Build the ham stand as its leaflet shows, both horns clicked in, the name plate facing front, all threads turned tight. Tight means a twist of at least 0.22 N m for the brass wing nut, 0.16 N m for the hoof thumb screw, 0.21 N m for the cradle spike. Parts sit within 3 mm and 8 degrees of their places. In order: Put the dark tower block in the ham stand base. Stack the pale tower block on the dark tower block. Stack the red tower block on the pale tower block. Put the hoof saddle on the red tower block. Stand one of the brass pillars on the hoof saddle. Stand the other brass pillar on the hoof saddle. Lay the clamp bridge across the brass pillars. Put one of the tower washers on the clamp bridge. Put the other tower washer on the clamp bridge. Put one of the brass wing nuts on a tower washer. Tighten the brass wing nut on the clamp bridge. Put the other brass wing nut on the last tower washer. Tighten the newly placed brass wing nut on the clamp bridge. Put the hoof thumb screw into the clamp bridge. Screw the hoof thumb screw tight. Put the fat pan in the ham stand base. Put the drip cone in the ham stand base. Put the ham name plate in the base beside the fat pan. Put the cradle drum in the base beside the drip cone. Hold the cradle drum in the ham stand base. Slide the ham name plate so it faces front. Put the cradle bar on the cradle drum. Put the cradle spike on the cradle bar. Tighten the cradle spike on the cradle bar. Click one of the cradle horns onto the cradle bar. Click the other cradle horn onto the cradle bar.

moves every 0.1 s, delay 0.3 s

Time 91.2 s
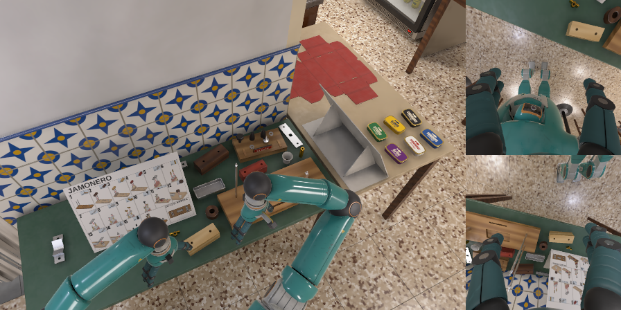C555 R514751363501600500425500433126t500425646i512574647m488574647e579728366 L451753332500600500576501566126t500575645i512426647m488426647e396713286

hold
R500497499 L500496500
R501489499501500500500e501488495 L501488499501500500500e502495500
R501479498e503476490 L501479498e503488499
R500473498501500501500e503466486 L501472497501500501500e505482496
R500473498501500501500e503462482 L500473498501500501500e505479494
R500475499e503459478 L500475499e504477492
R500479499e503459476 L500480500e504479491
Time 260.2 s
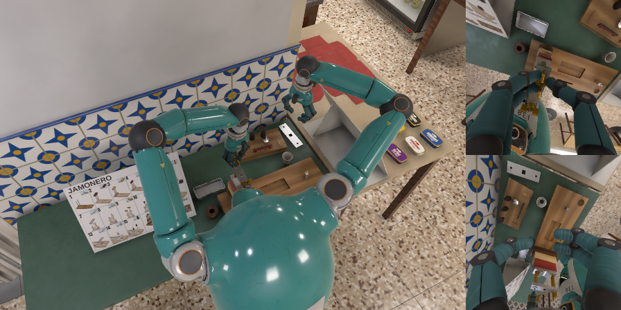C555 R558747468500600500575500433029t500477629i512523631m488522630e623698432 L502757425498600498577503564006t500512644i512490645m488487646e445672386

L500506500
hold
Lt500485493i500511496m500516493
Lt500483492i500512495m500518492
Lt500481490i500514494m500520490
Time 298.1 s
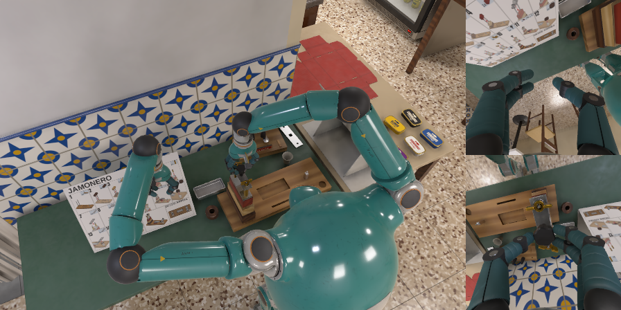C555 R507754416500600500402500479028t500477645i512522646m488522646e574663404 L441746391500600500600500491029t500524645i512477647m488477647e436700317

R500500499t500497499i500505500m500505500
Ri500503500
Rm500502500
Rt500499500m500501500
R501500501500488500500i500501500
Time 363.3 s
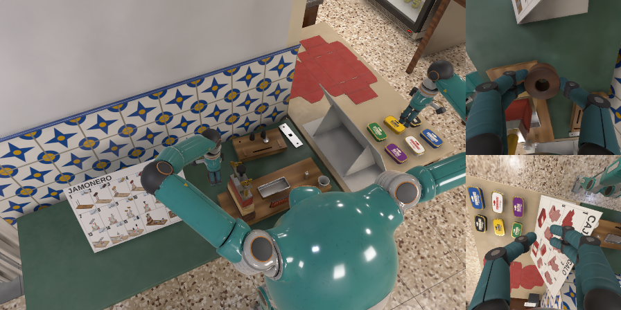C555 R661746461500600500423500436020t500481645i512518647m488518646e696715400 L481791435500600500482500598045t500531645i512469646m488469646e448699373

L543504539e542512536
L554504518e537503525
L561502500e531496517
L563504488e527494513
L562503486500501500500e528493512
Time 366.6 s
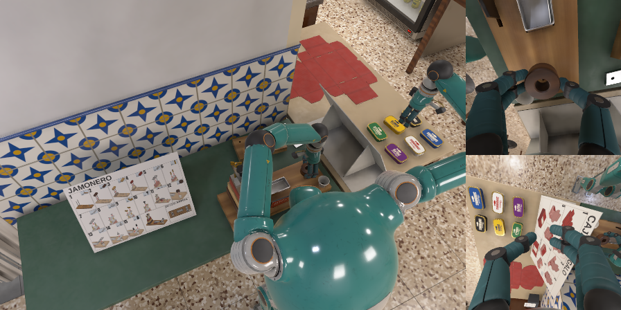C555 R661746461500600500423500436020t500481645i512518647m488518646e696714400 L576805446499600499485501599045t500531645i512469646m488469646e519713411

L500509500
L500507500
hold
hold
hold
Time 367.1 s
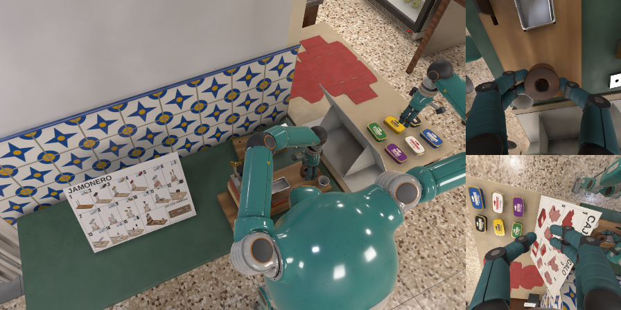C555 R661746461500600500423500436020t500481645i512518647m488518646e696714400 L576809446499600499485501599044t500530645i512469646m488469646e520716411

L499500500
L500498500
L500499501
L500499501
hold
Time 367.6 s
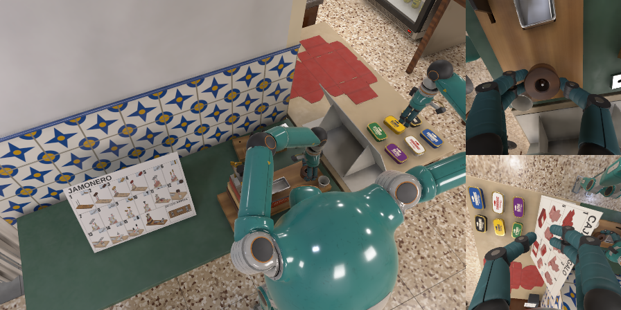C555 R661746461500600500423500436020t500481645i512518647m488518646e696714400 L576810446499600499485501599044t500531645i512469646m488469646e520717411

L501500500
hold
L500501500
hold
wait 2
L500508500
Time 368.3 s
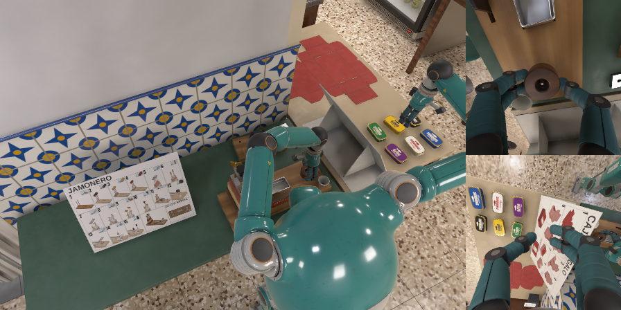C555 R661746461500600500423500436020t500481645i512518647m488518646e696714400 L576810447499600499485501599044t500531645i512469646m488469646e521717411

L500517500
L500519500
L500514500t500481495i500517496m500517496
L500507500t500494499i500506499m500506499
Lt500501500i500499500m500499500
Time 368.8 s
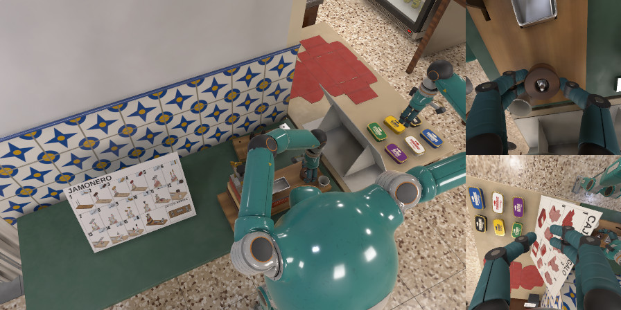C555 R661746461500600500423500436020t500481645i512518647m488518646e696714400 L576815446499600499485501599044t500530645i512469646m488469646e521720411

Lt500502500i500498500m500498500
Lt500502500i500496500m500497500
Lt500503500i500496500m500496500
L500500500t500506500i500495500m500495500
Lt500505500
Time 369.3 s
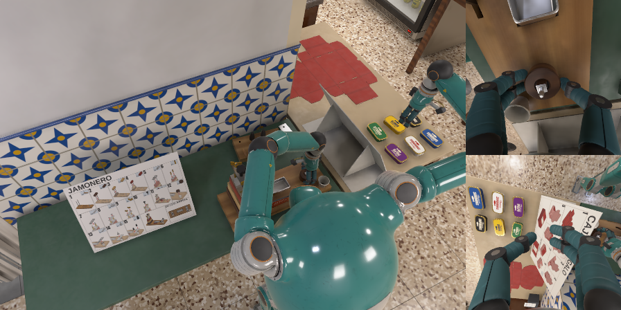C555 R661746461500600500423500436020t500481645i512518647m488518646e696714400 L576817447499600499485501599050t500534645i512467646m488466646e522723411

Lm500498500
hold
hold
L500499500
L500498500
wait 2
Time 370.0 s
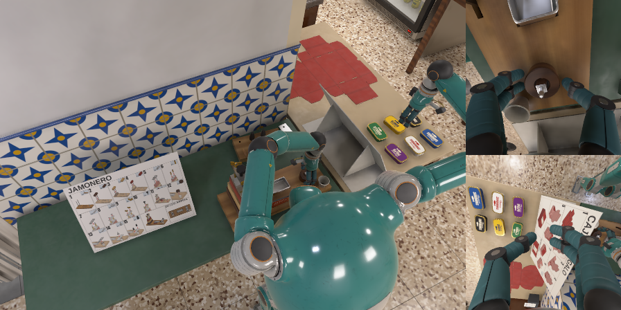C555 R661746461500600500423500436020t500481645i512518647m488518646e696714400 L576817447499600499485501599059t500539645i512462646m488462646e522723411

hold
Lt500492500i500508500m500508500
L500501500t500497500i500502500m500502500
Lt500489499i500509499m500509499
Lt500495500i500505500m500505500
hold
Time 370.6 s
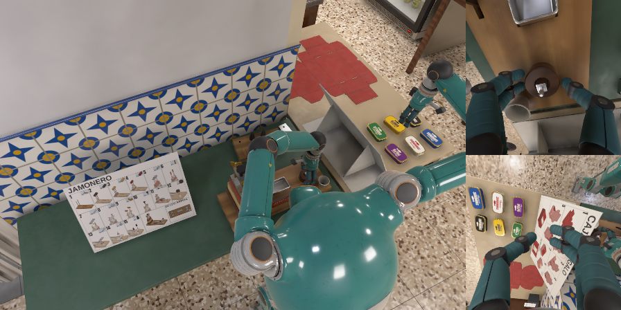C555 R661746461500600500423500436020t500481645i512518647m488518646e696714400 L576817447499600499485501599054t500536645i512465646m488465647e522722411

Lt500494499m500505499
R498501500t500497500i500503500m500503500 L500498500t500484496i500512498m500512498
R489503499500498500500 L500488500t500474492i500519495m500519495
R478506497500496500500m500503500 L500476500t500474492i500519495m500520495
R464509495501493501500 L499467501t500474491i500521494m500522494
R452513494501490501500 L499462501
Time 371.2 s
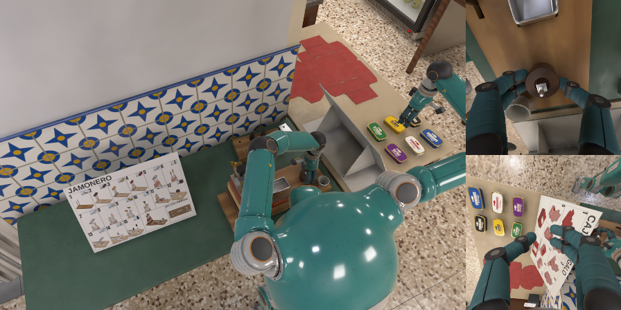C555 R660747461500600500423500436022t500479645i512519647m488519646e696714400 L576816446499600499485501599046t500531645i512468647m488468646e522722411

R446515493501487502500 L498459500
R443515493501484502500 L494459500
R442516493500483502500 L478460500500497500500
R441516493500482503500 L461463499499494500500
R442516492501482503500 L448468499499492500500
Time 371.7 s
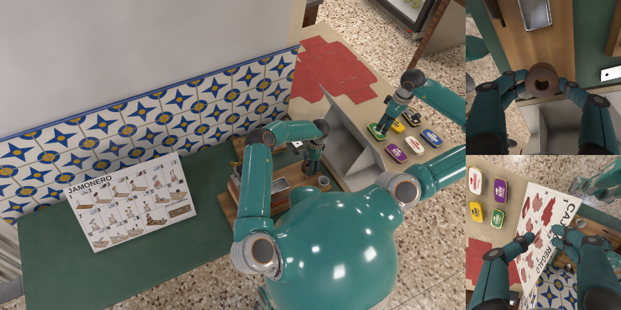C555 R638753458499600501436500423026t500478645i512521647m488521646e693709405 L576797447499600499485500599045t500530645i512469646m488468646e519711410

R443515491501481503500e471477530 L443473498500492500500
R443516487500480503500 L440475498500491500500
R444515484500480503500 L440476498500490500500
R446517478500480503500 L440476499499489500500e458482477
R448516474500480504500 L441476499499489500500
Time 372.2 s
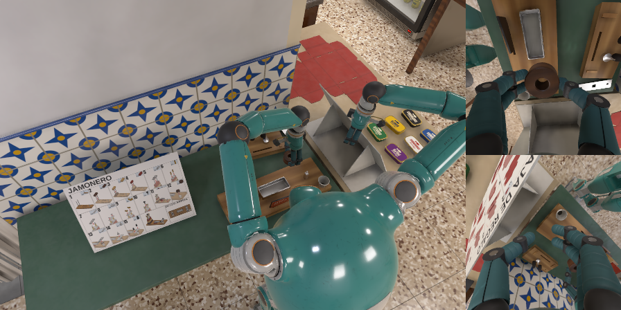C555 R607762453495600500466498406026t500478645i512521647m488521646e680698421 L552779446500600500474500596044t500530645i512469646m488468646e499696405

R450516470500480504500 L441475498500488501500
R451516469500481503500e451489525 L441476498500488501500
R451516468500481503500e445491523 L441476498500488500500
R451516468499482503500e442496521 L439477498500488500500
R452518468499483502500e441500519 L440476498499488500500
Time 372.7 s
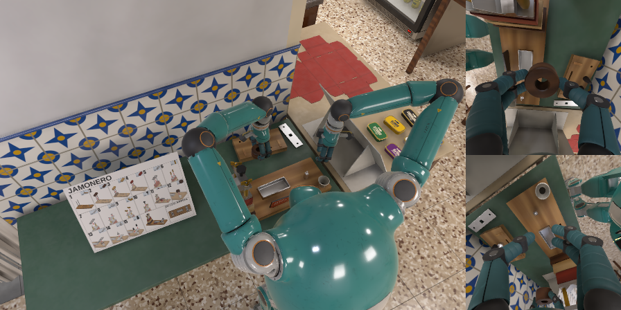C555 R579771439490599496502497400026t500478645i512521647m488521646e658689437 L520766445500600500454500589044t500530645i512469646m488468646e476687392

R454522469499484502500e437505515 L441475497499488501500
R459532474499486502500 L442476491500488501500
R468541480499488502500 L445475483500488501500
R480548487 L451476472500489500500
R491548495500497501500 L457477462500490500500
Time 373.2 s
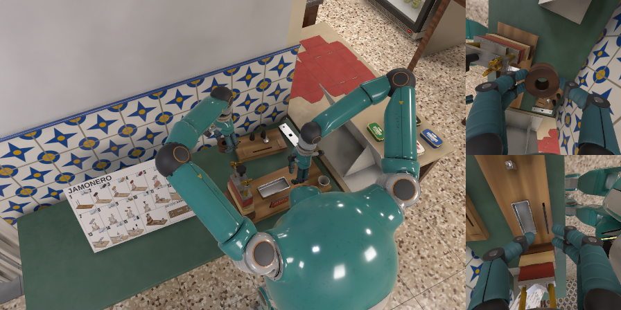C555 R554782421489599491533495406026t500478645i512521647m488521646e626687448 L488753443500600499435501576044t500530645i512469646m488468646e460684377

R498539499 L464479453500490501500
R500527501e489515504 L470480449500490501500
R500513501 L474481450500492500500e485501449
L476484454499493500500e489505454
L481486464499495500500e493505464
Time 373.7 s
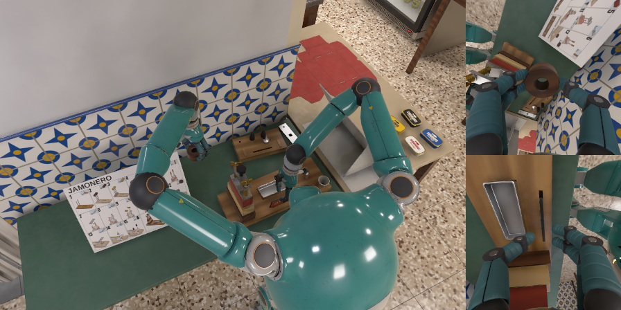C555 R546805416489599489542495409026t500478645i512521647m488521646e605702453 L463740421500600501420500560044t500530645i512469646m488468646e446682348

R501502500 L487493476499497500500
L494496489
L498497497
hold
hold
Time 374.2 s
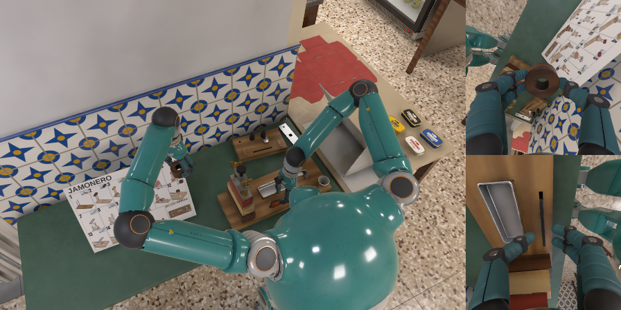C555 R546807416488599489542495409026t500478645i512521647m488521646e604703453 L454734405500600501416500554044t500530645i512469646m488468646e442685332

R501508501
R502517501
R503520500
R502517500 L500500500
R501510500
hold
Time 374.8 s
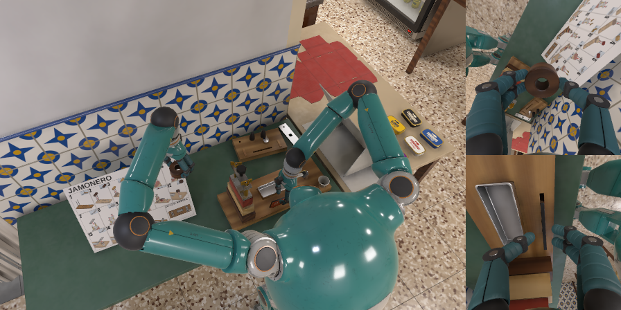C555 R547810416488599489542495409026t500478645i512521647m488521646e604705454 L454734405500600500416500554044t500530645i512469646m488468646e442685331

R500501501
Rt500503500i500496500m500496500
R500500500t500504500i500495500
Ri500495500m500495500
Rt500504500i500495500m500495500
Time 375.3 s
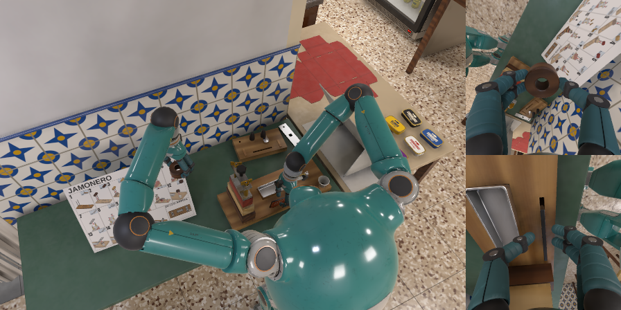C555 R547815416488599489542495409026t500478645i512521647m488521646e603709455 L454734405500600500416500554044t500530645i512469646m488468646e442685331

Rt500504500i500495500m500495500
Ri500495500m500495500
Rt500504500i500495500m500495500
Rt500504501i500495500m500495500
Ri500495500m500495500
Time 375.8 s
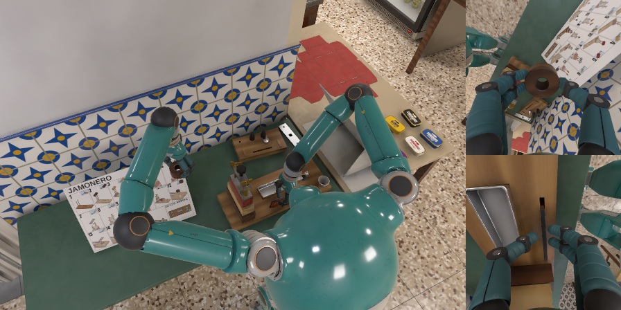C555 R547815416488599489542495409014t500483645i512514647m488515646e603709455 L454734405500600500416500554044t500530645i512469646m488468646e442685331

Rt500504500i500495500m500495500
Rt500501500i500495500m500495500
Rt500510496i500493497m500494497
Rt500519490i500487493m500488493
Rt500526485i500482489m500483490
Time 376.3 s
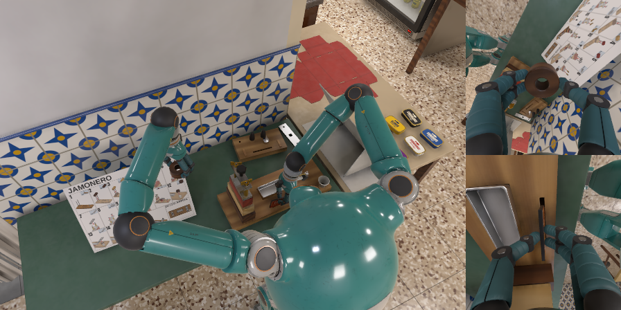C555 R547815416488599489542495409004t500487646i512508647m488508647e603709455 L454734405500600500416500554044t500530645i512469646m488468646e442685331

Ri500482490
Rt500524487i500481490m500482491
hold
hold
R500498501501500497500
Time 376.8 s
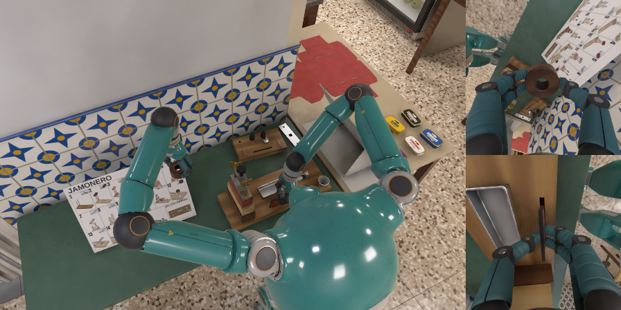C555 R547815416488599489542495409000t500490645i512507646m488507646e603709455 L454734405500600500416500554044t500530645i512469646m488468646e442685331

R501497501502500494500
R503496501503500494500
R504497501503500495500
R504498502
R504500502
